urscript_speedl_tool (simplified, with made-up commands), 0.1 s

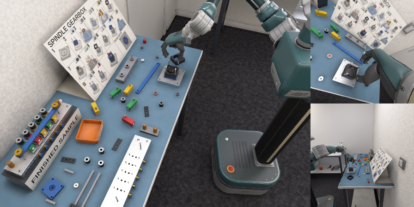R 83 767 871, 1 100 -1, -91 2 42, 47, tips 15 16 124, 24 78 125, 6 78 125, -10 40 66, -21 40 59. Base. Camera 915, 0 79 61, 100 0 0

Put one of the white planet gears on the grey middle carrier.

speedl(in_tool([0.000, 0.000, 0.000, 0.00, 0.00, 0.00]), a=5)
rq_move(119)
set_thumb([-0.001, -0.068, 0.010])
set_index([-0.020, 0.078, 0.020])
set_middle([-0.010, -0.096, -0.033])
set_ring([0.000, 0.000, 0.000])
set_little([0.000, 0.000, 0.000])
set_base([0.000, 0.000, 0.00])
